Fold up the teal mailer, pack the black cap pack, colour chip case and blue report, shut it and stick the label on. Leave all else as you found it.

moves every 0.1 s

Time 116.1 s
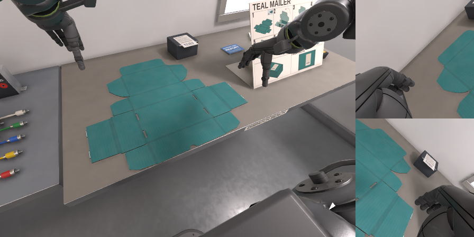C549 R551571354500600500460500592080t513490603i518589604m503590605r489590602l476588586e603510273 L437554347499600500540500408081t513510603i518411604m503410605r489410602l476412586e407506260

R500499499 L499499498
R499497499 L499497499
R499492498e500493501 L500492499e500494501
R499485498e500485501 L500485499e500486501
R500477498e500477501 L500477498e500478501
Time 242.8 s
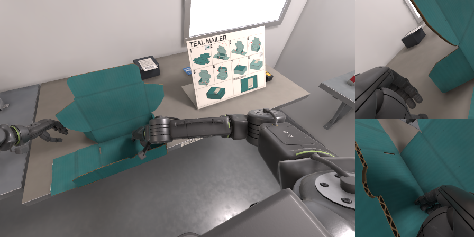C549 R462642338497600503423496564080t512489603i518589604m503590605r489590603l477588586e557594323 L388630341519597517474521406018t512476604i518446606m504445605r490445602l477443592e375569243

L512493471489488506500t500506500i500494500m500494500r500494500l500494500e490460487
Rt503503501m502501501 L512493472488488506500t500502500i500498500m500498500r500498500l500498500
L512493472489488506500t500507500i500493500m500493500r500493500l500493500
L511493472488488506500t500502500i500498500m500499500r500499500l500499500
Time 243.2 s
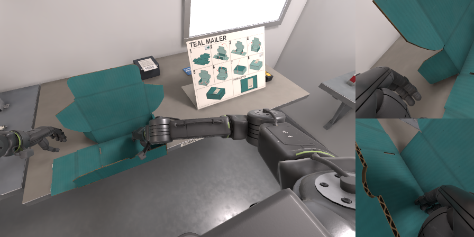C549 R462642338497600503423496564080t513489603i518589604m503590605r489590603l477588586e557594323 L392629330510599506487508401027t512480604i518441606m503440605r490440602l477438592e372556238

L510495474489487507500t500507500i500493500m500494500r500494500l500494500
L507498480489487507500t500502500i500499500m500499500r500499500l500499500
L500508498491489506500t500506500i500494500m500494500r500494500l500494500
L493518515493492504500
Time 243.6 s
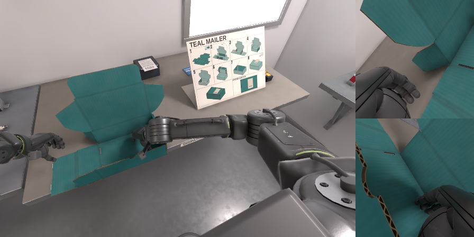C549 R462642338497600503423496564080t513489603i518589604m503590605r489590603l477588586e557594323 L394628323502600495502495400037t512485604i518436606m503436605r490436602l477434592e372552237

L490527522e511507533
L492531519e509511527
L496530509499500501500e507514517
L499525501e504513509
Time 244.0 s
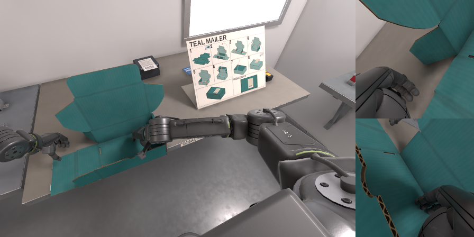C549 R462642338497600503423496564080t513489603i518589604m504590605r489590603l477588586e557594323 L391636328501600492505492400043t512488604i518432606m503433605r490432602l477430592e375555246

L502516494e500510500
Rt503504501m501501501 L504508489e497505492
L506503487e496502490
L505500486500499500500
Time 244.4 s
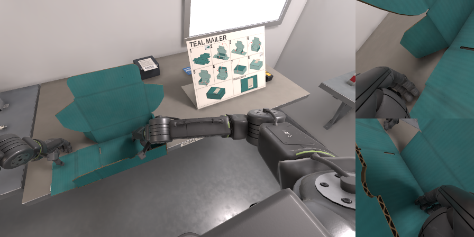C549 R462642338497600503423496564080t513489603i518589604m504590605r489590603l477588586e557594323 L392641326500600491505491401044t512489604i518432606m503433605r490432602l477430592e375558244

Rt503505501 L505500487
L505501486
Rt503506502 L506502486i500504500
Rt503507502m500500501 L505501487
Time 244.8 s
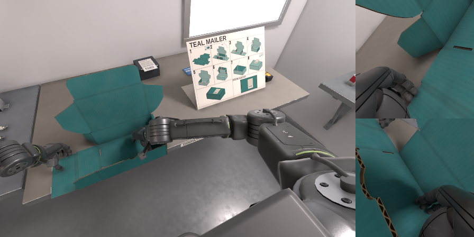C549 R463642338497600503423496563080t512489603i518589604m505590605r489590603l477588586e557594323 L394642321500600492506492401047t512489604i517428606m503431605r490432602l477430592e373558241

Rm499500501 L503495494i501506500
L500489503i501507499m500503500
Rt505506502m498501502 L497482510i502508499
Rt505506501m497501502 L495479514
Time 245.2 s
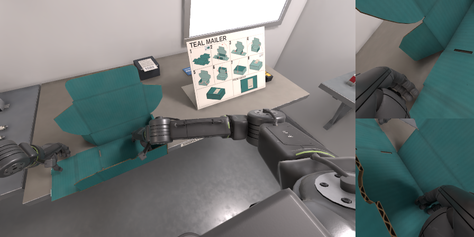C549 R462643338497600503423496563080t511488602i518589604m506589605r489590603l477588586e557594323 L395639320500600492506492401044t512489604i517433605m503432605r490432602l477430592e373557240

Rt505505501 L496485511i500499500m500499500
L498492506m500499500
Rt506504501m496501501 Li499497501
L499500501500499500500
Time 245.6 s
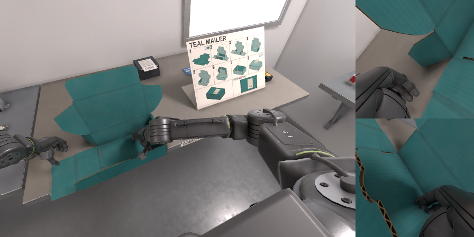C549 R462642338497600503422496563080t511489602i518589604m505590606r489590603l477588586e557594323 L393634324500600491506491401044t512489604i518433605m503433605r490432602l477430592e373555241

Rm495501501
Rt507504501
Rm495501500 L500501501
hold
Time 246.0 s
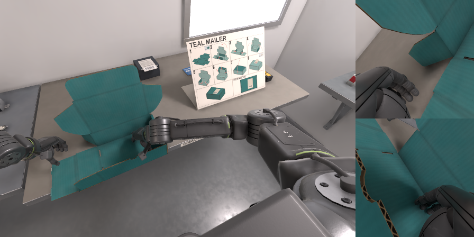C549 R462642338497600503422496563080t511489602i518589604m504590605r489590603l477588586e557594323 L393634324501600492507492401044t512489604i517432606m503433605r490432602l477430592e373555241

Rt508504501
hold
L501501501
Rm495500501
Rt508504501
Rt509504501
hold
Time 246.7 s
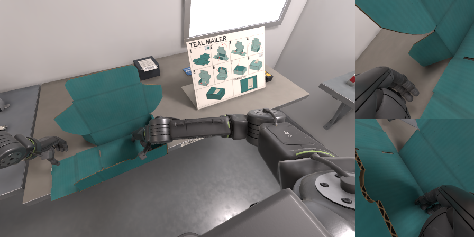C549 R462643338498600502422497562080t511489602i518589604m503590605r489590603l477588586e557594323 L393635324501600492507492401044t512489604i517432606m503433605r490432602l477430592e373555241

Rm496499501
Rt508504501
hold
Rm496499502
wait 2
Rt507504501 L500500500500501500500m500501500r500501500l500499499
Rm496498501 L501500498503507498500t500497500i500501500r500502500l500502499
Re498504499 L501500495506514496500t501489499i500505499m500503499r500505500l500505500e497497489
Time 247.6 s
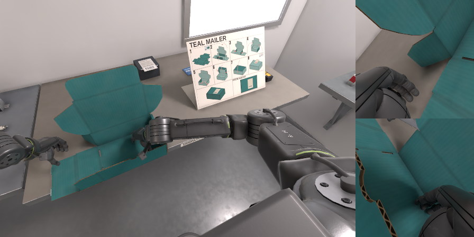C549 R462642338497600503422496562080t512488602i518589604m503590605r489590603l477588586e557594323 L393635323501600492505492400043t512489604i517432606m503433605r490433602l477430592e373555240

Rt506505501 L502500493507519495500t500496500i500505500m500504500r500504500l500504500e495500484
L501499492508521494500t501493499r500505500l500505500e495506482
Rm497498502 L502499493508521494500t501484496i500509498m500506499e495511480
L501500493509521494500t500497500i500504500m500504500r500504500l500504500
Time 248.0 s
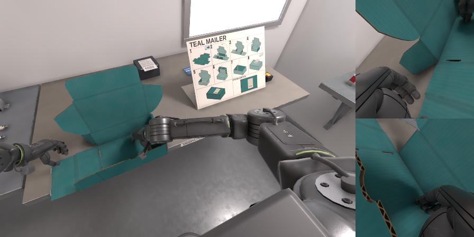C549 R462642338497600502422497562080t512489602i518589604m503591605r489590603l477588586e557594323 L394634321507600501478503403022t513475603i517441604m503439605r490439602l477437592e371556235

Rt506505501 L501500493509520495500t500502501i500501500m500501500r500503500l500504500
L501500493509521495500t500498500i500503500m500502500r500505500l500505500
Rt505505501m497497501 L500500493508521495500t500502501i500501500m500502500r500502500l500502500
L500500494509521494500t500498500i500504500m500505500r500505500l500505500
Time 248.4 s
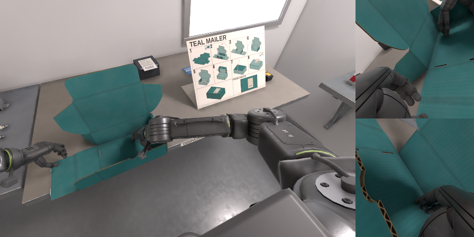C549 R462642338497600503422496563080t512489602i518589604m503591605r489590603l477588586e557594323 L395633318515599509455515412021t513476604i517443605m503441605r490443602l477441592e371563228

L500500496509521494500t499499501i500503500r500504500
Rm498496501 L499500498510520493500i500504500m500504500r500505500l500505500
L498500504510519493500i500504500m500505500r500505500l500504500
L496500511509516493500t500497500i500503500l500504500
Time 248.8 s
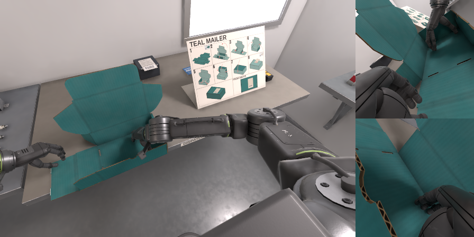C549 R462642338498600502422497563080t512489602i518589604m503591605r489590603l477588586e557594324 L395633318526595515437528427015t512474604i517447605m503447605r490449602l476447592e372571227

Rm498496502 L491500527507506493500t500496500i500504500m500505500
L486500541503495493500t500496499i500501500m500501500
L483500553500485494500t501486495i500507498m500504499e517519538
Rm498495502 L482500557498480495500t500499500i501500500m500501500
